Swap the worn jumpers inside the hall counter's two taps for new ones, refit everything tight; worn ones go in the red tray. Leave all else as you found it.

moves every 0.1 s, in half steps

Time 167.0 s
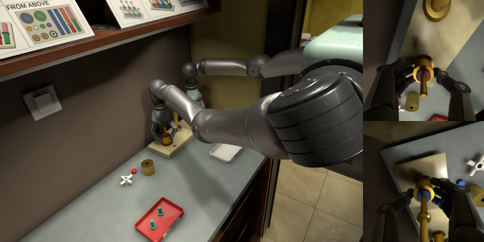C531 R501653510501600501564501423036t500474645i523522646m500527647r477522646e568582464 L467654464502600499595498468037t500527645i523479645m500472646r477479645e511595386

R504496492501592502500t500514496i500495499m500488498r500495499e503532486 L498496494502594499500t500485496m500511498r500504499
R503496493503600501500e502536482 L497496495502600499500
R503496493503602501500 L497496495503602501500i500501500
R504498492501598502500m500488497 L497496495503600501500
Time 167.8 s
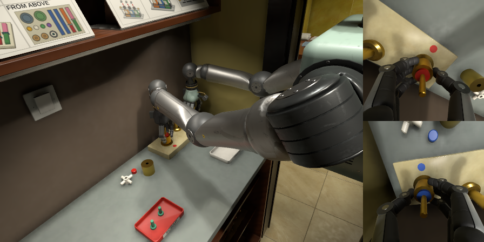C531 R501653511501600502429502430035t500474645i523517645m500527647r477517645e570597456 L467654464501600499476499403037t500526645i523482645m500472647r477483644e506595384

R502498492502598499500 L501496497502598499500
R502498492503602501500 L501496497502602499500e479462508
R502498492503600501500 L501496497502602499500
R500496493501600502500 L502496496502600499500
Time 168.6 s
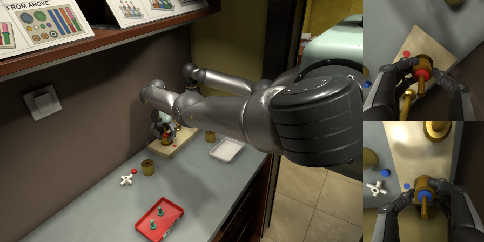C531 R502653510501600501425501567035t500475645i523517645m500528647r477518645e570602451 L466654464501600500402501518037t500525645i523482645m500471647r477483644e498579387

R499496496503564501500 L503496493500562500500
R499496496501536502500 L503496493500538500500
R499498496500512500500
hold
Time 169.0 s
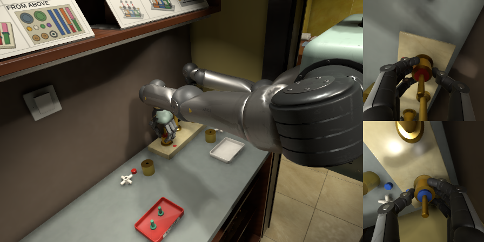C531 R501653510501600501449500586035t500475645i523516645m500528648r477517645e570602451 L466654465501600499411501546036t500525645i523484645m500471647r477484645e498576388

hold
R501498497500498500500t500510497m500488497r500498499 Lt500490497i500501500m500513497
Rt500504499m500496499r500499500 Lt500497499m500504499r500501500
Rt500499500i500501500m500501500r500501500 Lt500501500i500499500m500499500r500499500
hold
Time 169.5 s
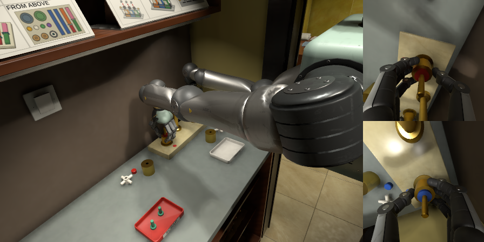C531 R501653510501600501448500586038t500474645i523517645m500529648r477517645e570602451 L466654464501600499411501546039t500526645i523483645m500469647r477483645e498576388

Rt500499500i500502500m500501500r500502500 L502498492500498500500i500499500m500499500r500498500
R501498494500496500500i500502500m500501500 L502498492500494500500t500501500i500498500
R501496494500474500500t500497500i500504500m500503500r500504500 L503498493500474500500t500503500i500496500m500497500r500496500
R501496497500450500500t500493500i500510501m500505500r500511501 L504496492500450500500t500508500i500490501m500494500r500488501
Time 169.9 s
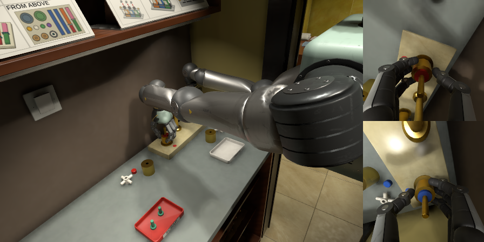C531 R501653510501600501437500578042t500472645i523520645m500531648r477520646e570602451 L466654464501600499406502533043t500528645i523480645m500467647r477480645e498576388

R501498497499426498500t500490500i500514501m500507499r500518500 L504496492500426500500t500510500i500486501m500492499r500482501e505526494
R502498499499410498500t500493500i500512501m500505499r500514501 L503498493498410501500t500507500i500488501m500496499r500487501e510534493
R502498499499402498500i500508501m500502500r500507501 L504498495498402501500m500499499r500493501
R502498499499400498500m500499500 L505496497498400501500i500496500m500502500
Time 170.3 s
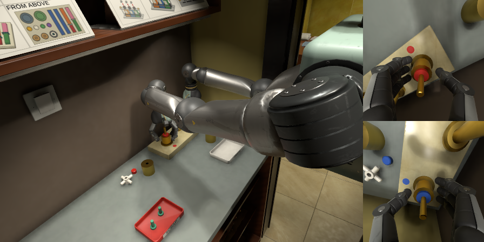C531 R501653510502600502402502520054t500465645i523533647m500537647r477535647e570602452 L466654464501600499406501466055t500536645i523467646m500463646r477466646e500584386

R503496498497400499500m500498500 L507498495500400500500m500503500
R503496498497400499500i500501500 L504498495500400500500
R502498496498402501500 L501498494498402501500
R501498497500402500500 L502496496498402501500
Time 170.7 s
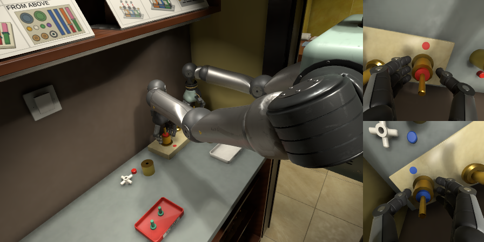C531 R501653510501600502415502447053t500464645i523534647m500535647r477535647e570599454 L466654464502600499456500410053t500536645i523466646m500465647r477465647e504592384

R501498497499402498500 L504498495499402503500
R502496496499402498500 L504498495498402501500
R502496496497402499500e496464522 L502498496498402501500
R502496496499402498500 L501496497498402501500
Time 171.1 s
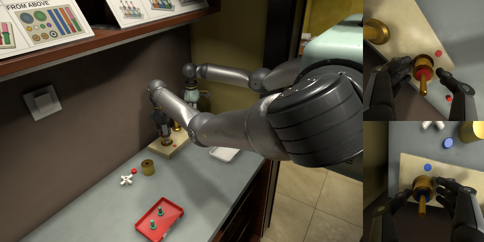C531 R501653510501600502475502403053t500464645i523534647m500535647r477535647e569593458 L467654464502600499529499404053t500536645i523466646m500465647r477465647e508595384

R502496496499402498500 L502498496498402501500
R502496496499402498500 L502498496498400501500
R505496497499402498500 L502498496499402503500
R504496495497404499500 L502498496499406503500
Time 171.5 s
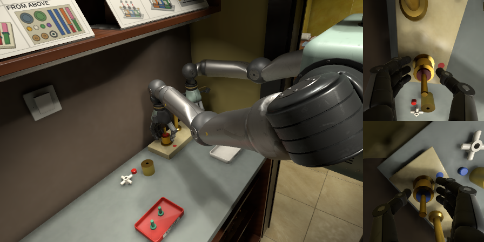C531 R501653510501600502548501412053t500464645i523534647m500535647r477535647e569585463 L467654464501600500587499450053t500536645i523466646m500465647r477465647e510595385

R502496496497420499500 L502498496500420500500
R502496496500436500500 L499496496500436500500
R504496495500464500500 L499496496500464500500
R503496493
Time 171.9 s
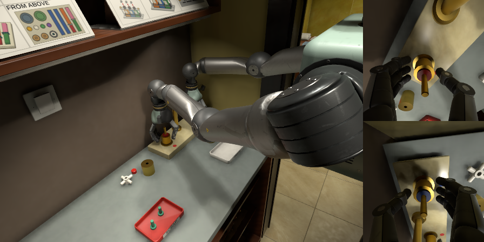C531 R501653510501600501578500437053t500464645i523534647m500535647r477535647e568580465 L466654464502600500599498488053t500536645i523466646m500465647r477465647e511593387

hold
hold
Rt500502500i500498500m500498500r500498500 Lt500498500i500501500m500502500r500502500
Rt500505500i500495500m500494500r500494500 Lt500495500i500505500m500505500r500505500
Rt500509500i500491500m500491500r500491500 Lt500492500i500508500m500508500r500508500
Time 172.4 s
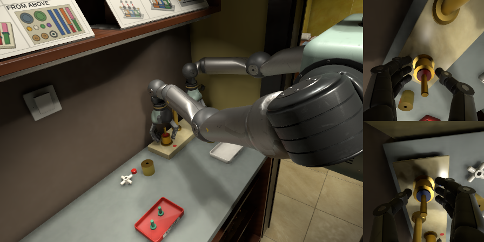C531 R501653510501600501578500437047t500467645i523531647m500532647r477531647e568580465 L467654464502600500599498487048t500534645i523468646m500468647r477468647e511593387

Rt500511500i500489500m500489500r500489500 Lt500489500i500511500m500511500r500511500
R504498495500502500500t500512500i500488500m500489500r500489500 Lt500488500i500512500m500512500r500512500
R504496495500506500500t500507500i500495500m500498500r500494500 L501498494500506500500t500494500i500503500m500504500r500504500
R504496495500526500500t500499500i500495500m500500499r500494500 L501498494501526502500t500497499i500498500m500500499r500499500
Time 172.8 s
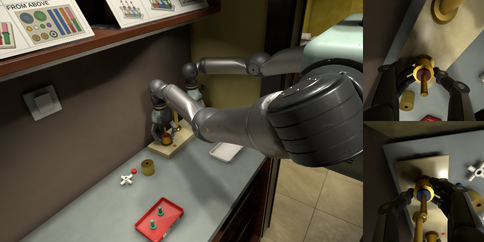C531 R501653510501600501575500434036t500473646i523521647m500527648r477521647e568579465 L467654464502600500598498483035t500527646i523478646m500474647r477478647e511593387

R504498495503550501500t500505498i500499499m500495498r500498499e501516494 L499500496501550502500t500492497i500499499m500504498r500500499
R504498495503576501500t500511496i500496498m500491497r500496498e502528489 L498500494500576500500t500487495i500503498m500507497r500503498
R503498493501590502500t500517495i500494498m500489498r500494498 L498498494502590499500
R503498493501598502500t500517494m500489498r500495498 L498498494502598499500t500485496i500506499m500510498r500505499
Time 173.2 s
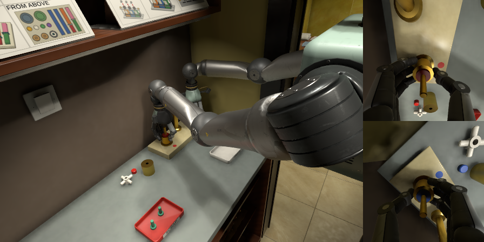C531 R501653510501600502525502403034t500474645i523516645m500526647r477516645e569585463 L467654464502600499572498431034t500525644i523479645m500474646r477480645e510596385

R503498493501600502500e501534480 L497496495502602499500t500486496m500511498
R503498493501598502500m500488497 L497496495502600499500
R503498493501600502500 L498496497503600501500
R502498492502600499500 L498496497503598501500
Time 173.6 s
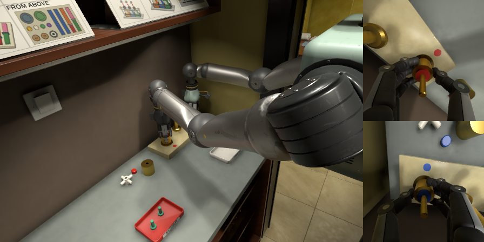C531 R501653511501600501459502409034t500475645i523515645m500526647r477516645e570593459 L467654464501600499514499401034t500525644i523483645m500473647r477483645e508596384

R502498492502598499500 L498496497502598499500m500512497
R502498492503598501500 L498496497502600499500
R502498492503600501500 L498496497502602499500
R502496492503598501500 L501496497502600499500
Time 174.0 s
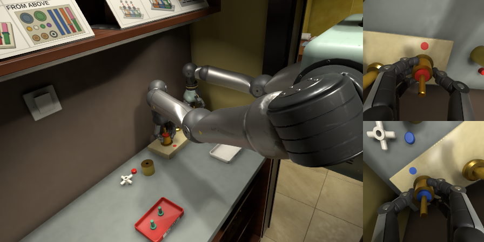C531 R501653510501600501405502469034t500475645i523515645m500526647r477516645e570599454 L466654464501600499435500424034t500524644i523482645m500473647r477483645e504592384

R500498493503600501500 L501496497502600499500t500487496i500503500m500514497r500502500
R500498493503602501500 L501496497502602499500
R500496493503600501500 L502496496502602499500
R500496493502600499500 L502496496502602499500
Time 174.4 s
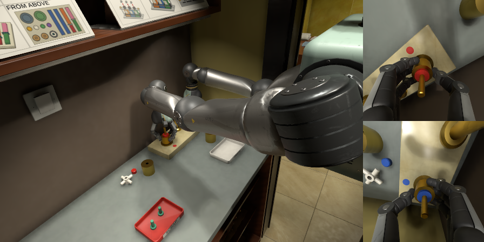C531 R501654510501600501410501544034t500476645i523515645m500527647r477516645e570602451 L466654464501600500401501490034t500524644i523483645m500472647r477484645e499583386

R501496494502594499500 L502496496500596500500
R501496494503582501500 L503496493500582500500
R501496494503564501500 L503496493502564499500i500503498m500516496r500502499e499494503
R499496496502536499500 L503498493500534500500
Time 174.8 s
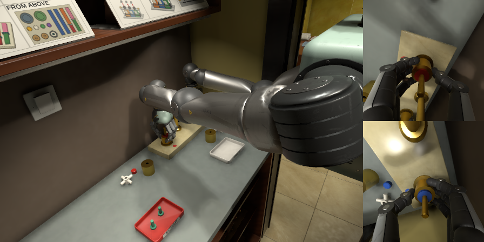C531 R501654510501600501447500585034t500476644i523515645m500527647r477516645e570603450 L466655464501600499410501544033t500523644i523483645m500472647r477484645e498577387

L502496492500510500500
L502496492500502500500
hold
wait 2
R502496496
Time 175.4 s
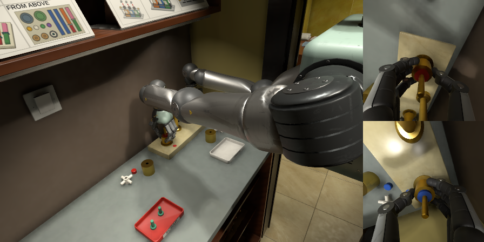C531 R501654510501600501448500586034t500476644i523515645m500527647r477516645e570602450 L466655464501600499411502546033t500523644i523483645m500472647r477484645e498577387

Rt500507498m500493499r500498499 Lt500494499i500501500m500508499r500501500
Rt500499500i500499500m500499500r500499500 Lt500501500i500501500m500501500r500501500
Ri500501500m500501500r500501500 L502496492500498500500i500499500m500499500r500499500
hold
Rt500499500i500502500m500501500r500501500 Lt500501500i500499500m500499500r500498500
Rr500502500 Li500498500
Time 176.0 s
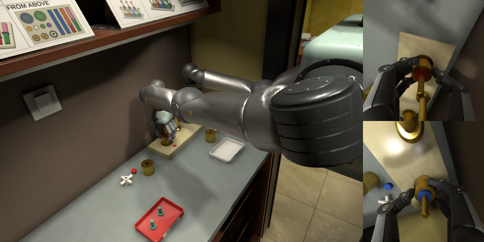C531 R501653510502600501448500586038t500474645i523517645m500529647r477518646e570602451 L466654464501600499411502546037t500525645i523482645m500470647r477482645e498577387

R501498497500486500500t500495500i500506500m500505500r500506500 L503498493500486500500t500505500i500494500m500495500r500494500
R501498497500462500500t500492500i500514501m500508499r500514500 L504498492500462500500t500509500i500488501m500492499r500485500
R501498497499436498500t500490500i500515501m500508499r500514501 L505498494501438502500t500510500i500487501r500481500
R502498499499416498500t500493500i500512501m500504500 L504498495501416502500t500507500i500490501m500496499r500489501e510534493
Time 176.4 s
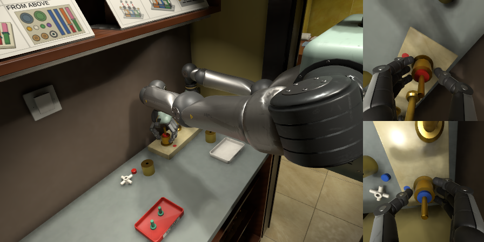C531 R501654510502600501421501562053t500466645i523530646m500537647r477531646e570602451 L466655464501600499401501512053t500533645i523470646m500463647r477467646e499580387

R502496499497406499500t500496500m500501500 L504496495500404500500i500494501m500500499r500496501
R503498498497404499500m500498500r500502500 L505496494499402498500m500502500
R503498498498400501500m500497500 L504496495498400501500m500503500
R502498496500400500500r500501500 L504498495498402501500
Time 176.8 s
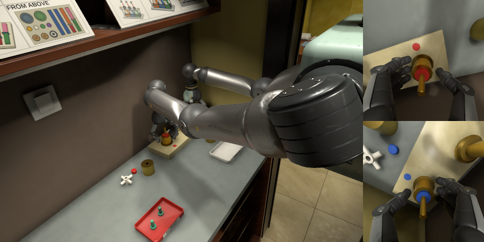C531 R501654510501600502400501492054t500464645i523534647m500535647r477534647e570601452 L466654464501600499420501441053t500536645i523466647m500465646r477465646e502588385

R501496497499402498500 L504498495498402501500
R501498497499402498500 L502498496498402501500
R501496497497404499500 L502498496500404500500
R502498496497400499500 L502498496500400500500
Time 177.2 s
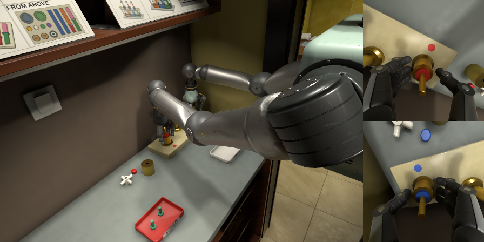C531 R501654510501600502433502426053t500464645i523534647m500535647r477534647e570597456 L466654464502600499482500402052t500536645i523466647m500465646r477465646e506594384

R502496496499400498500 L502498496499400503500
R504496495499400498500 L502496496499400503500
R503496498497402499500e495460525 L502498496498402501500
R502496496497402499500 L502498496498402501500
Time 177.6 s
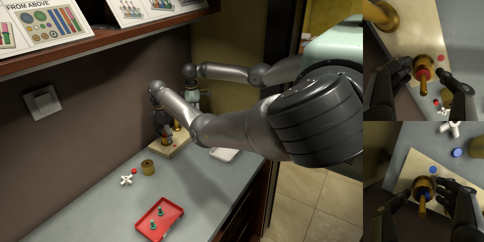C531 R501654510501600501504501400053t500464645i523534647m500535647r477534647e569589461 L467654464502600500556499417052t500536645i523466647m500465646r477465646e509596384

R502496496499402498500 L501498497498402501500
R502496496500402500500 L501498497500402500500
R504496495500412500500 L502496496500412500500
R504496495499428498500 L501496494498428501500
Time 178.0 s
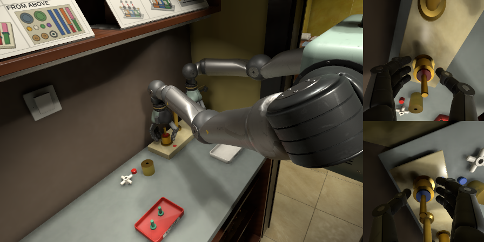C531 R501654510501600502567501426053t500464645i523534647m500535647r477534647e568582465 L467654464502600500596498473052t500536645i523466647m500465646r477465646e511595386

R502496496499452498500 L501496494498452501500
R504496495500480500500 L502498496500480500500
hold
hold
